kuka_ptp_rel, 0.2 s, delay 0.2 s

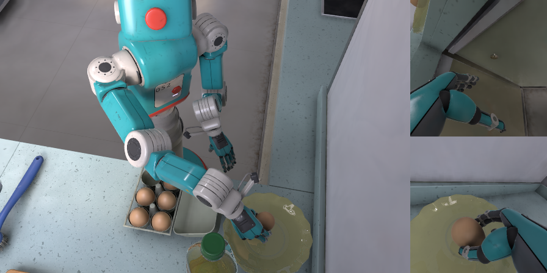R joints 90 6 -32 42 46 -72 37, 553 -45 851, 0 54 -84, 99 -13 -8, 34, tips 10 6 82, 16 51 83, 4 49 82, -6 27 40, -14 26 36. L joints 15 4 -39 134 -17 -105 31, 298 31 695, 0 0 -100, -100 0 0, 63, tips 10 8 81, 14 -69 82, 3 -70 83, -8 -70 80, -19 -69 68. Torso joints 179. Camera 730 -324 1626, -46 33 -83, 56 83 2

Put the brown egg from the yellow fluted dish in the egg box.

R: PTP_REL {A1 -0.17, A2 0.72, A3 0.09, A4 2.33, A5 0.00, A6 -1.57, A7 1.03}
R: GRIP(19.2)
R: SET_thumb({thumb_x 0.9, thumb_y 0.7, thumb_z 0.9})
R: SET_middle({middle_x 0.1, middle_y 0.7, middle_z 0.9})
R: SET_ring({ring_x -0.9, ring_y 0.9, ring_z -0.8})
R: SET_little({little_x -0.2, little_y 1.0, little_z -1.0})
